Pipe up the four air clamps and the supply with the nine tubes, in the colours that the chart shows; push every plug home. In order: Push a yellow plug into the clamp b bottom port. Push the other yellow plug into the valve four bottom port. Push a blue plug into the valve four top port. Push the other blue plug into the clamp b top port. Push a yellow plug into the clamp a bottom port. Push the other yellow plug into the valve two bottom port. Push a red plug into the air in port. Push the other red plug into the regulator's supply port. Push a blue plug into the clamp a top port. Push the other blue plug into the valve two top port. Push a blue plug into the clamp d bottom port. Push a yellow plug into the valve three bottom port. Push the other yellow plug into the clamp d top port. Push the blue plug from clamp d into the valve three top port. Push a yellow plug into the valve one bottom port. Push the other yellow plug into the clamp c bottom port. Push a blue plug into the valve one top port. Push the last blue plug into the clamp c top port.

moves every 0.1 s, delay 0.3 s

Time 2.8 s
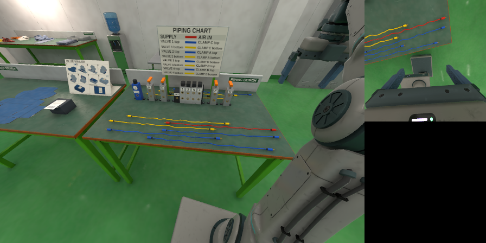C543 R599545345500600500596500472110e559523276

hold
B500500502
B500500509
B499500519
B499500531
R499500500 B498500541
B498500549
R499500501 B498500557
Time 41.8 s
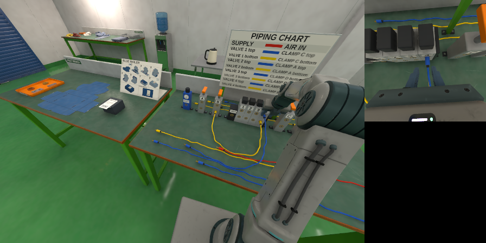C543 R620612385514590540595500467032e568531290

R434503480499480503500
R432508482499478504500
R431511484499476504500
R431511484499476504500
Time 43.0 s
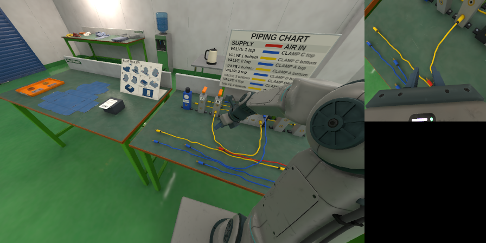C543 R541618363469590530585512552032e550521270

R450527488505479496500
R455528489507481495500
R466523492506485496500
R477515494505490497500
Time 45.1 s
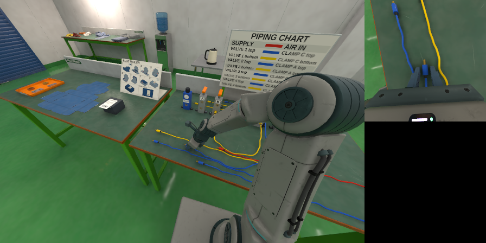C543 R507647355464591522553500585026e551527290

hold
hold
hold
hold
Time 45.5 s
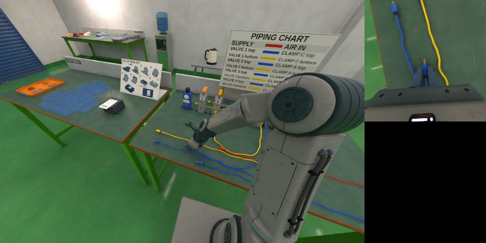C543 R507647355464591523554500584014e551527290

R502492503500502500500
R504481507500505500500
R506464512500510500500
R510453517500515500500
R515452526500521500500
R520459534500526500500
R525469542500531500500
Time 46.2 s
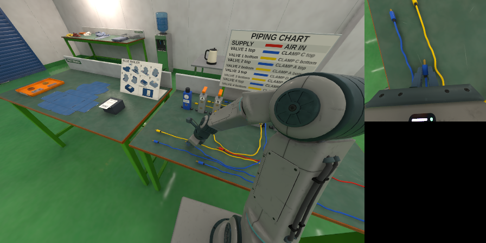C543 R509638358466591526561500579014e547523281

R528475547500534500500
R530478549500536500500
R530479549500536500500
R531480548500535500500
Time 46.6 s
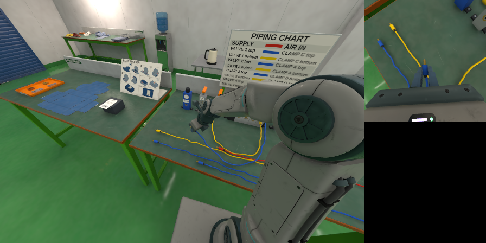C543 R517622372478591536586500551014e544523279

R534483546500534499500
R540492542500531499500
R546501536500527500500
R549510530501522500500
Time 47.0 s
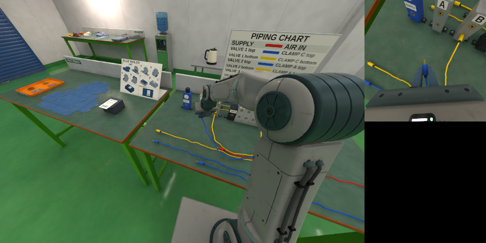C543 R530614391497591542600501505014e540526289

R546515526501517500500
R533519523501511500500
R521520521
R511517516500502500500
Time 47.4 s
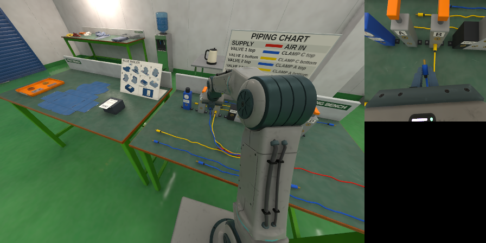C543 R548615405513591540595500470014e539533301

R506512511
hold
R501502502
hold
